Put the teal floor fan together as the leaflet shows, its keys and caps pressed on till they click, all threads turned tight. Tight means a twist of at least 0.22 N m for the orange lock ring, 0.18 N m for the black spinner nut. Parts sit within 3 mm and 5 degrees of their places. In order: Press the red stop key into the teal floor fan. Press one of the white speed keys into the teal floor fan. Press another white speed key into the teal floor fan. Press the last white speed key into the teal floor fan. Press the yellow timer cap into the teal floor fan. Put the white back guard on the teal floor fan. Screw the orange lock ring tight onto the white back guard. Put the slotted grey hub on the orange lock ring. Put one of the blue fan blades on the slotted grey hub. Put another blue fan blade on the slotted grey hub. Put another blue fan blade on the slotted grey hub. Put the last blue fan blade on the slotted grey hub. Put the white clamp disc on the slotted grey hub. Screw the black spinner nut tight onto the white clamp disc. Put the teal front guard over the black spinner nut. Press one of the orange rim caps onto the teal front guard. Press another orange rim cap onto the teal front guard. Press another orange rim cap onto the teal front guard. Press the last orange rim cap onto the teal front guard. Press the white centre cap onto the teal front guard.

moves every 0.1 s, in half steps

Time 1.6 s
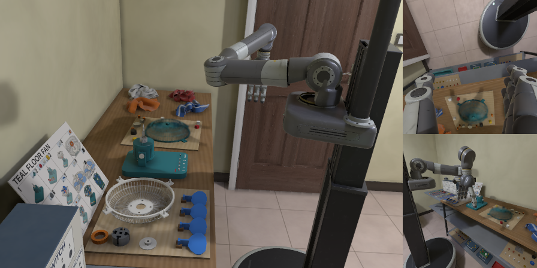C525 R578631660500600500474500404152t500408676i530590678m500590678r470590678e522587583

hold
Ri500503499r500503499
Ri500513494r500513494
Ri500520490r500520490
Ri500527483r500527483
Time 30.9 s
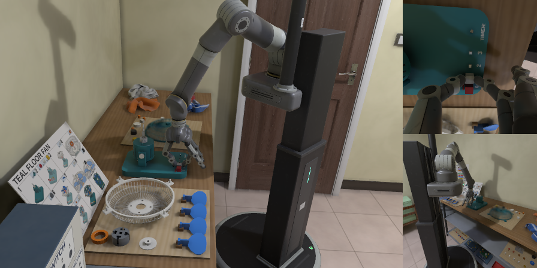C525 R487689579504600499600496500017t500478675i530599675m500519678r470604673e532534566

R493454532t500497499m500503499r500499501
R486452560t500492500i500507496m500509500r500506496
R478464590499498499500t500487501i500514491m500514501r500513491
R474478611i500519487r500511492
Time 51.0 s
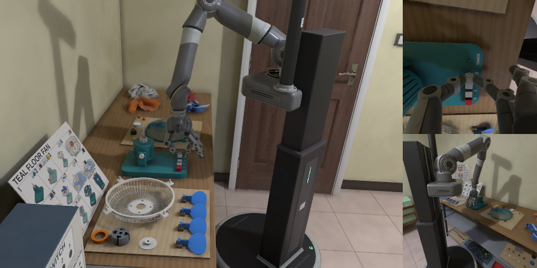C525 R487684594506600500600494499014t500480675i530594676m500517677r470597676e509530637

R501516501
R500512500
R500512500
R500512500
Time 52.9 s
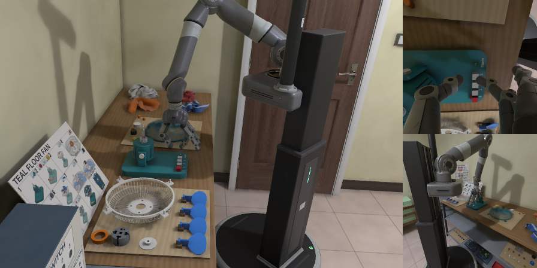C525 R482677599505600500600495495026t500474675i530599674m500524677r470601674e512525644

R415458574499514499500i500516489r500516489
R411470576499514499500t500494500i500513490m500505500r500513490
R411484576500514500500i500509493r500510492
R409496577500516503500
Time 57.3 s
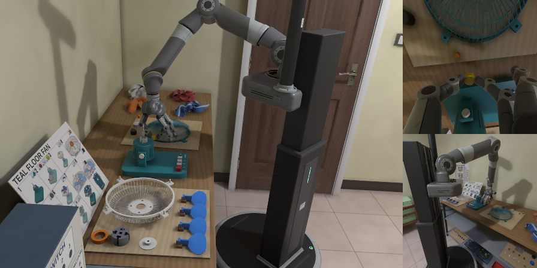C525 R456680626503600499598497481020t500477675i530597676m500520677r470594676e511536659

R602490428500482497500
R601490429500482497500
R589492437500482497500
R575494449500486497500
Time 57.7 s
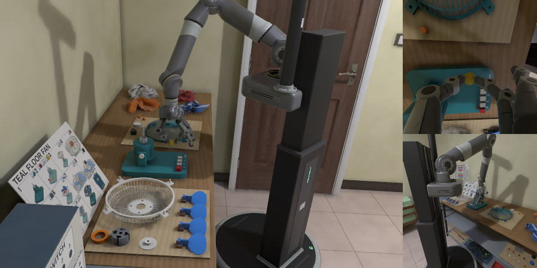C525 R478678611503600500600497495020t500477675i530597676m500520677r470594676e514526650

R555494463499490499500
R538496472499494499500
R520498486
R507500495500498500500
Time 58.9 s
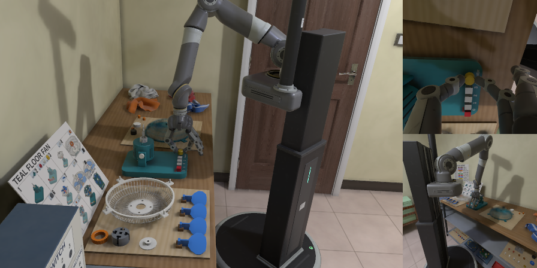C525 R487686605504600500600496501020t500477675i530597676m500520677r470594676e510529643

R500512500
R500514500
R500512500
R500510500
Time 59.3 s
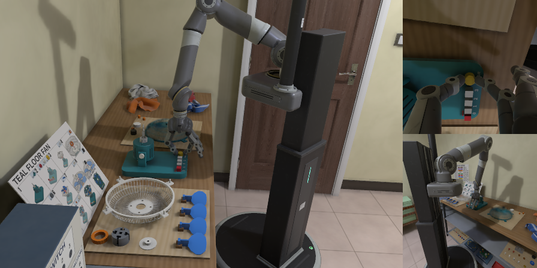C525 R487689605504600500600496501019t500477675i530597676m500520677r470594676e509531642

R500510500
R500512500
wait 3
Rt500507498m500489497
R501506501t500499500m500499500
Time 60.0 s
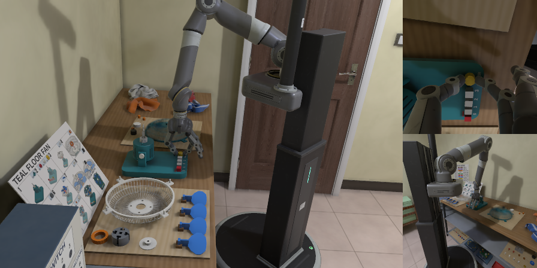C525 R487689605504600500600496501020t500478675i530597676m500521677r470594676e509532641

R501492501t500498500m500501500
R501472499t500497500m500502500
R497446489t500497500m500503500
R493428478t500494500i500508496m500507500r500509496
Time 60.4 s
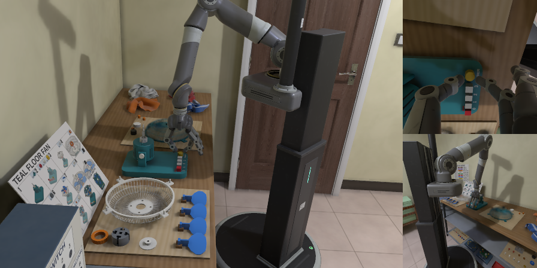C525 R486683604504600500600496501025t500475675i530597676m500523677r470594676e511527643

R488416462t500494501i500516491r500519490
R482412451t500495501i500516490m500505501r500520489
R483420450t500496501i500512492r500516489
R486434455r500511491
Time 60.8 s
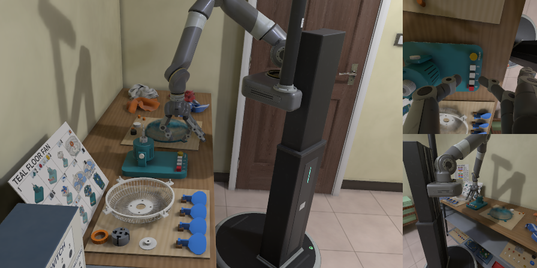C525 R483664594503600500600497501037t500469676i530612667m500530678r470617664e518517642

R490452467i500506495m500501500r500505496
R492468476i500505496r500510491
R495484488i500505496r500509492
Rr500505496
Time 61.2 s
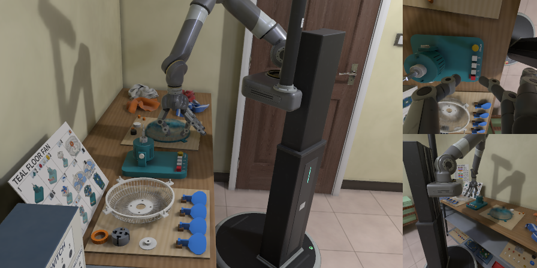C525 R481657589504600500600496501039t500468676i530616664m500530678r470621660e520514641

Ri500505496r500504496
Ri500505495r500502498
Rt500499500
Rt500491503i500499501m500509503r500496504
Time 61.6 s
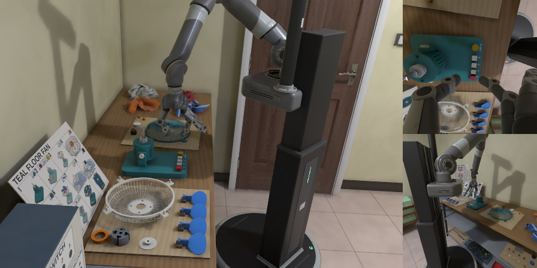C525 R481657589504600500600496501039t500468676i530620661m500530678r470625657e520514641

Rt500471506i500494504m500528505r500485511
Rt500452503i500484510m500541503r500477516
Rt500450497i500476514m500548497r500472516
Rt500467495i500479511m500534495r500479511
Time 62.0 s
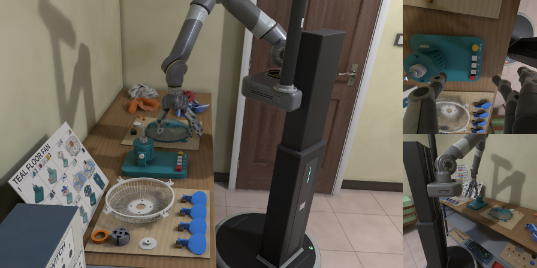C525 R482657589504600500600496501122t500426681i530604672m500572683r470603672e520514641

hold
Rt500490497
Rm500502499
Rt500501498i500495500m500497499r500495500
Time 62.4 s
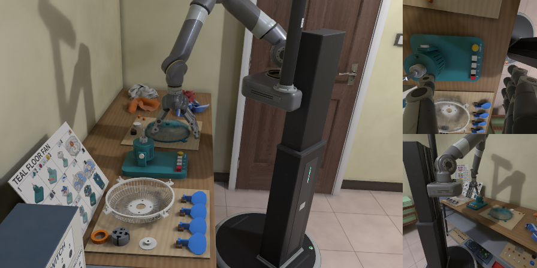C525 R482657589504600500600496501152t500407676i530592678m500590678r470591678e520514641

R501500496t500512500i500487501m500489500r500488500
R501500490t500511499i500488500m500489500r500489500
R502502483500500503500t500509499i500489500m500489500r500489500
R502504477499500504500t500507499i500489499m500489499r500489499
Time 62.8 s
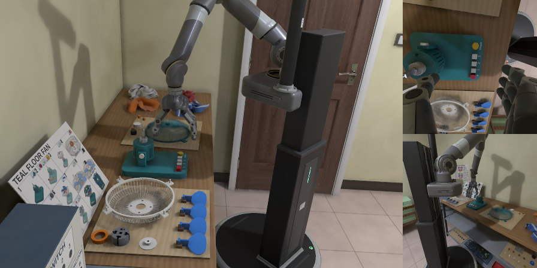C525 R482657586503600500600497501134t500419676i530577678m500577679r470577679e519514639

R503502473499500504500t500507500i500489500m500489500r500489500
R504502469500500506500t500507500i500489500m500489500r500489500
R502504467500500506500t500507500i500488500m500488500r500488500
R504504466500500506500t500508500i500488500m500489500r500489500
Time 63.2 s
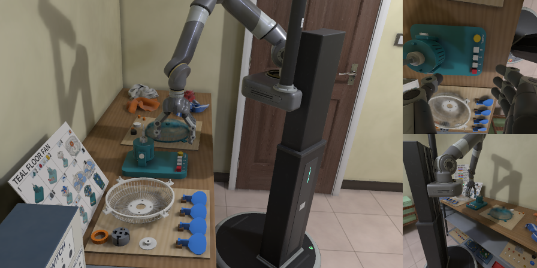C525 R482658581500600500600500501115t500426676i530565678m500564678r470565678e519514634

R502504467500502506500t500509500i500488500m500489500r500489500
R502502467500500506500t500509500i500488500m500488500r500488500
R504502466499500504500t500510500i500488500m500488500r500488500
R504504466499500504500t500510500i500488500m500488500r500488500
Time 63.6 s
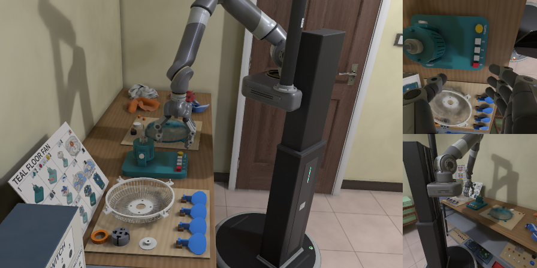C525 R483659572496600500600504500088t500437676i530548678m500548678r470548678e518514627

R502504467500500506500t500511500i500488500m500488500r500488500
R502504467500500506500t500511500i500488500m500488500r500488500
R504502466500500506500t500510500i500488500m500488500r500488500
R502502467500500506500t500511500i500488500m500488500r500488500
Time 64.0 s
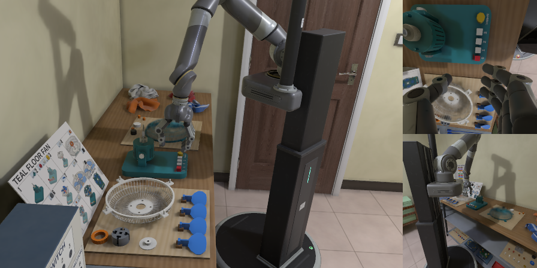C525 R483660565492600500600508500061t500449676i530534678m500534678r470534678e518514620

R502504467500500506500t500512500i500488500m500487500r500487500
R504504466500500506500t500512500i500489500m500489500r500489500
R504504466500500506500t500513500i500495500m500494500r500494500
R504502469499500504500t500513500i500496500m500496500r500496500
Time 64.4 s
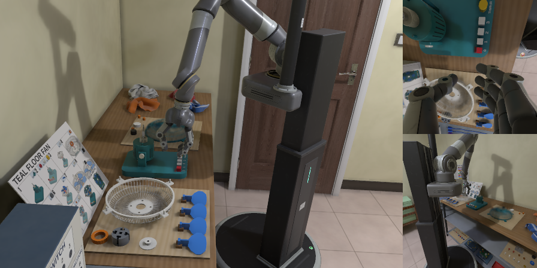C525 R484661557488599500599512500035t500462677i530521678m500521678r470521678e519515613

R504502469499502504500t500514500
R502504467500500506500t500506500i500499500
R502504464500500506500t500505498i500497499m500497499r500497499
R504502466499500507500t500505500i500499500m500500499r500500499
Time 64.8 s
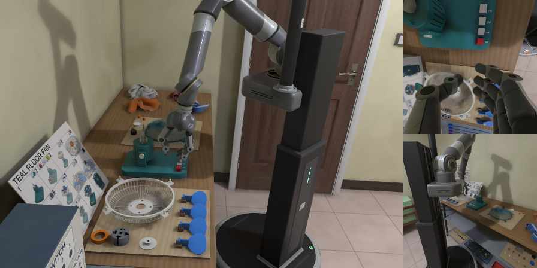C525 R484661549484599500599516499022t500473676i530519678m500519678r470519678e520516607

R502502467499500507500t500505498i500498499m500499499r500499499
R502504467500500506500t500508498i500496499m500497499r500497499
R502504467500500506500t500502500i500501500m500501501r500501501
R502504467t500502500i500499500m500500501r500500501
